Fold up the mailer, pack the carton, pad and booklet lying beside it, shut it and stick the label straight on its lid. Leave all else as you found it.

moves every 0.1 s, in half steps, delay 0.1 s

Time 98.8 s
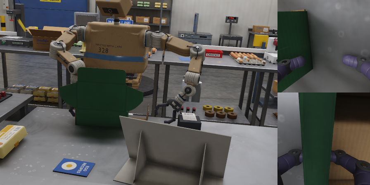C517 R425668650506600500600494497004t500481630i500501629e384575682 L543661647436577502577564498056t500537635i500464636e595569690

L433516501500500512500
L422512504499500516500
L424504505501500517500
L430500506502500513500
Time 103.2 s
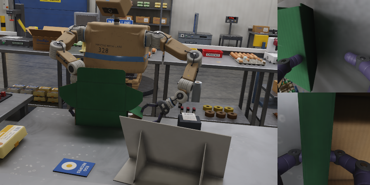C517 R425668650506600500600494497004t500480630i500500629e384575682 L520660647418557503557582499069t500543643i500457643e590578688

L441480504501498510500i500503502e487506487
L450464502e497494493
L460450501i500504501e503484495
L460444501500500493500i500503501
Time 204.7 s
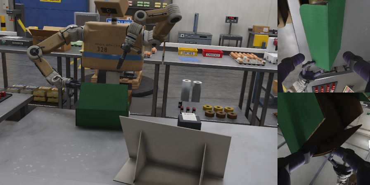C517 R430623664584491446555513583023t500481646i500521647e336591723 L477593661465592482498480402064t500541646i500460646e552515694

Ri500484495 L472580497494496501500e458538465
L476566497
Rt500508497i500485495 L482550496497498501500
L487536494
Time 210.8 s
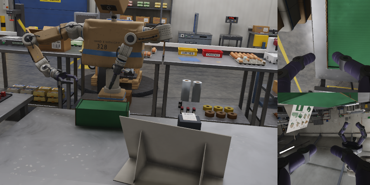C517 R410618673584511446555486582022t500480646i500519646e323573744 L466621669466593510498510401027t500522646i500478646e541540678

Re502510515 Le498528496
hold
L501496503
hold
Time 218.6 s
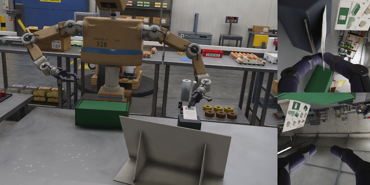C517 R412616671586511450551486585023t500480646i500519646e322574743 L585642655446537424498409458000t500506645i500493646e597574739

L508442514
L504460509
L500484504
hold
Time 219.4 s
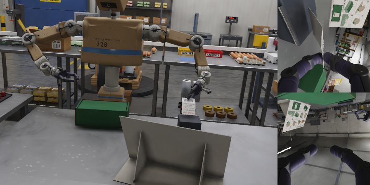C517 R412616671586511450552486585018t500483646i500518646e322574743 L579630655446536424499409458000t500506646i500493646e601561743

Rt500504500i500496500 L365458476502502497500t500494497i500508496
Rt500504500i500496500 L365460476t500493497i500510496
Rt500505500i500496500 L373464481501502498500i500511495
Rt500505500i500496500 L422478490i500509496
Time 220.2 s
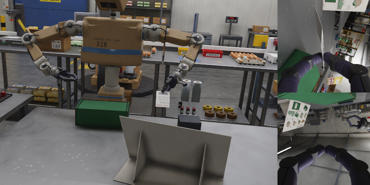C517 R412616671586511450551486585000t500494646i500509647e322574743 L543620648446539425496410457000t500506646i500493646e601559741

Rt500502499i500497499 L502498501
Rt500510495i500486493
Rt500505498i500494497
R499496502i500495498
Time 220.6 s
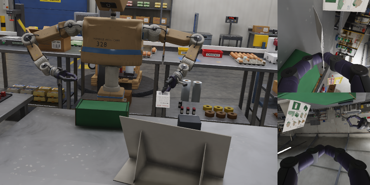C517 R412616671586511450552486585000t500495646i500507647e322574743 L544620648446539425496410457000t500506646i500493646e601559741

hold
R499498502
Rt500503498i500496498
R499498502
B497498500
Rt500503499 B488492501
B480486501
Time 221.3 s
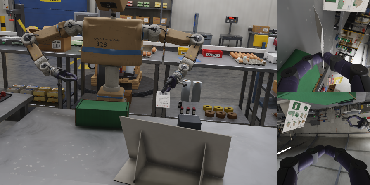C517 R411616671586511450551486585000t500495646i500508646e322574743 L543621648446539425496410456000t500506646i500493646e601559742

B478484501
B484489501
hold
hold
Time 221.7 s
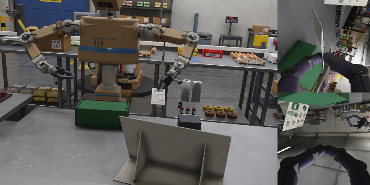C517 R405616681586510450551486585000t500495646i500508646e316573751 L537620658447538425496410457000t500506646i500493646e596559750

hold
Ri500496498
hold
Rt500502498
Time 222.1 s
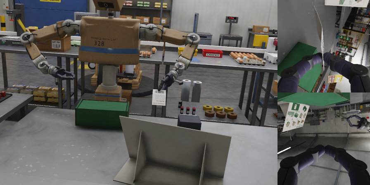C517 R406616679586511450551486585000t500495646i500508646e317574751 L539621656446539425496410456000t500506646i500493646e596559750

hold
hold
Ri500497499
hold
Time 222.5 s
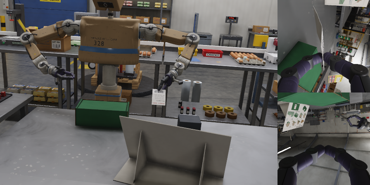C517 R406616679586511450551486585000t500494645i500508646e316574751 L538620657447539425496410456000t500506646i500493646e596559750

R513502487501496506500 L471492498
R540512459502488515500 L419482490501500498500
R557518434504482524500 L381476483
R558516425504480531500 L368476485503500499500
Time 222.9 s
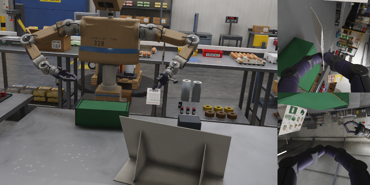C517 R410617675587515454548488587000t500494645i500508646e318576746 L531619655447539425496410456000t500506646i500493646e595562748

R560512424504478535500 L365478487504498500500
R560510424505478538500 L366482493
R560506424504476543500 L366488497503500499500e436554414
R558502428505474550500 L369492499504500500500
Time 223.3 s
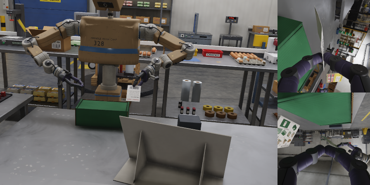C517 R425622657586540470534496594000t500494645i500508646e330578725 L498615652447541425496411454000t500506646i500493646e587573733

R553498436504472554500 L369500504506498501500t500495498i500506498
R548494449505472557500 L366508512507498500500t500496498i500505498
R538492469508472556500 L369516518506496501500t500495497i500507497
R529490487510474556500 L373522527506496501500t500494497i500508496e385554455
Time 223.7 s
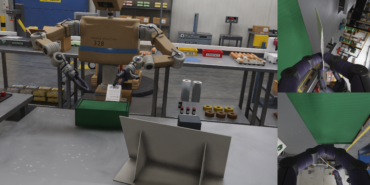C517 R435623644569571489514502599000t500494645i500508646e352565700 L470616652448544427497413450000t500506646i500493646e568585716

R519488495508480545500 L401520528506498501500t500493497i500510496
L450510516t500492496i500511495
R502496504500498507500 L489502507t500493497i500509496
Lt500496498i500505498
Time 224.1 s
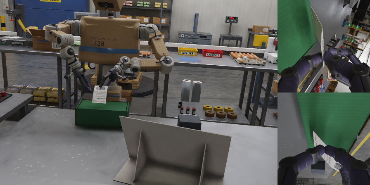C517 R438622643551586499502500600000t500494645i500508646e376551691 L454620655449546428499415447000t500506645i500493646e550593710

hold
hold
hold
R499498506 L501500503
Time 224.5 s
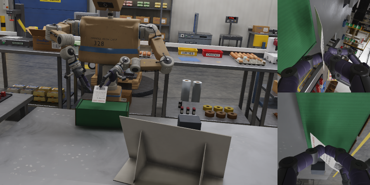C517 R438623643550587499502500600000t500494645i500508646e377551691 L454620655449546428499415447000t500506645i500493646e551593710

hold
R499498506
hold
hold
R511500502 L501520503504500500500
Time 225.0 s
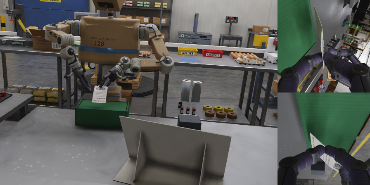C517 R438623643550587499502500600000t500494645i500508646e376551691 L454620655449546428499415447000t500506645i500493646e551593710

R519502500 L500540500509500501500
R524502499 L501546503513500501500
R523502497 L500540507516500501500
R520506498 L500536512520500498500
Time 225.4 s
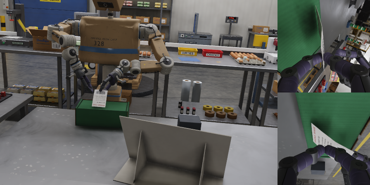C517 R441623642550587499502500600000t500494645i500508646e380551691 L454626655448549430499418443000t500506645i500493646e550595711

R518510502 L499532513522500499500
R517514503 L499528513520500498500t500495498
R515512502 L501524514515500498500t500496498
R516512501 L500522512514500499500i500505498
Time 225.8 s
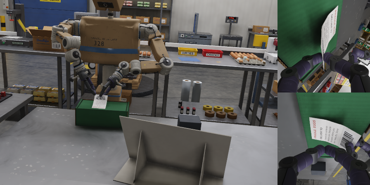C517 R445626641550587499502500600000t500494645i500508646e386552691 L454634657448558437499427432000t500506645i500493646e549596711

R515512502 L498518511514500499500
R510506504 L499510509
L500502504
hold
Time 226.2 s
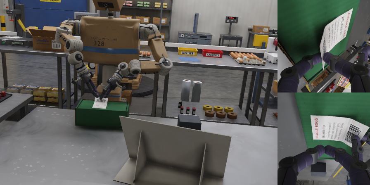C517 R449629641550587499502500600000t500494645i500508646e391554691 L454639659449565444499434425000t500506645i500493646e548597711

hold
hold
hold
L499496502
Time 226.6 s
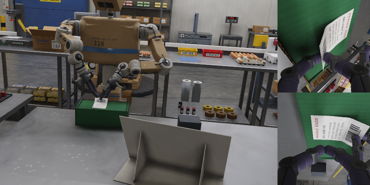C517 R449629641550587499502500600000t500494645i500508646e391554691 L454640660449565444499434425000t500506645i500493646e548597711

L498496503
R498498508 L498496503
hold
hold
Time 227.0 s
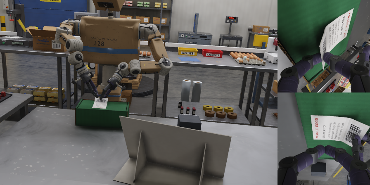C517 R449629641550587499502500600000t500494645i500508646e391554691 L454639660449565444499434425000t500506645i500493646e548597711

hold
R505522503
R512548503
R513556501 Lt500495498i500506498
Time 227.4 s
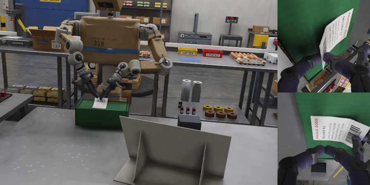C517 R449631641550587499502500600000t500494645i500508646e392555691 L454639660449565444499434425000t500506645i500493646e548597711

R511550502 Li500505498
R505536503 Lt500496498
R499526506
R496514507
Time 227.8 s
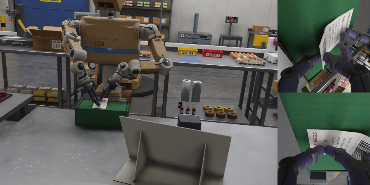C517 R452642640550587500501499600000t500495645i500508646e402563694 L454639660449565444499434425000t500506645i500493646e548597711

Rt500510496i500484493
Rt500518491i500473485 Lt500494498i500507497
Rt500521488i500468480 Lt500496499i500505498
hold
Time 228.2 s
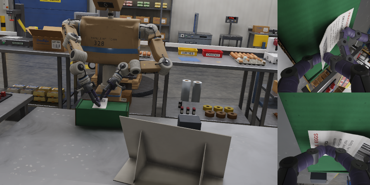C517 R452642640551586499502500600000t500497644i500507645e403563695 L454639660449565444499434425000t500506645i500493646e547597711

Lt500496498
Rt500520489 Lt500497498i500504498
Ri500468481 Lt500499499i500502499
Lt500501500i500499500
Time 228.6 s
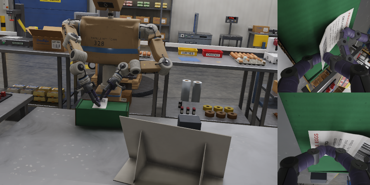C517 R452642640551586499502500600000t500497644i500507645e403563695 L454639660449565444499434425000t500506645i500492646e547597711

Lt500503500i500497500
Lt500505500i500495500
Lt500508500i500492500
Li500492500
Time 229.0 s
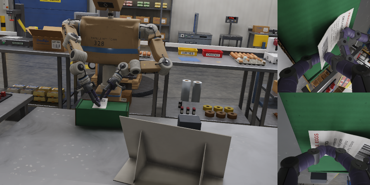C517 R452642639551586499502500600000t500498644i500508645e403563695 L454639660449565444499434425002t500509645i500490646e547597711

Lt500504501i500493500
Li500494500
L498494511
L499492516
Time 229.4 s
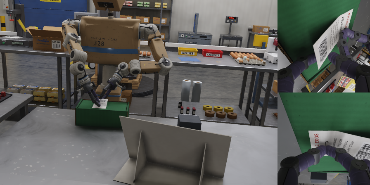C517 R452642639551586499502500600000t500498644i500508645e403563695 L454639659449565444499434425015t500516646i500484646e547597711

Ri500467480 L498492522
L498490529
L499486539
L497478550
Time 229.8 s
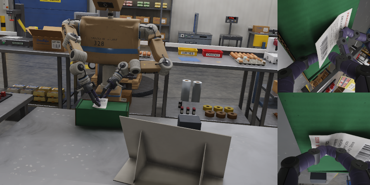C517 R452642640551586500501500600000t500498644i500508645e403563694 L454638661450565443499434425014t500516646i500485647e548597712

L497464559502502501500
L500454561i500500501
L499452558i500503500
L498454553i500504500e459490475
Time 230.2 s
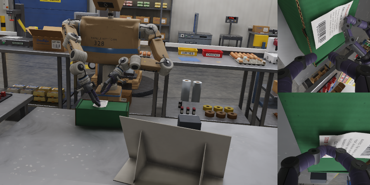C517 R452642640550586499502500600000t500498644i500508645e403563695 L454632673449565444499434425018t500516646i500481647e549598713

L500460542e447474456
L501476522e461474464
hold
hold
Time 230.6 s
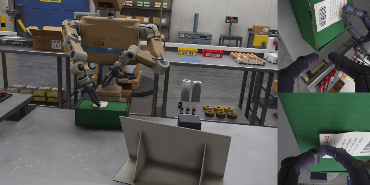C517 R452642640551586499502500600000t500498644i500508645e403563695 L454624681448565444499434425014t500516646i500485647e541595707

hold
hold
R497496517e470490491
R497480528
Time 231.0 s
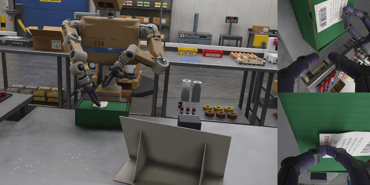C517 R452642640551586499502500600000t500498644i500508645e403563695 L454624681449565444499434425014t500516646i500485647e541594706

R498470541t500520488
R498466553
R499482556
R498502548
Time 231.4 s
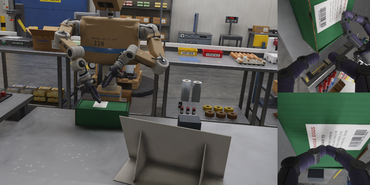C517 R452638647550587499502500600000t500498644i500508646e387560692 L454625681449565444499434424014t500516646i500485647e541594707

R500516531
R502522513
R501526506t500517490i500471483
R500524504t500511494i500480490
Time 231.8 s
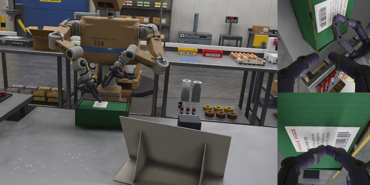C517 R452641653550587499502500600000t500498644i500508646e381563692 L454625681449565444499434424014t500516646i500485647e541594707

R500514504t500504497i500489495
R499508506t500511493i500479489
R499490506t500519488i500469480
R498470511t500520488
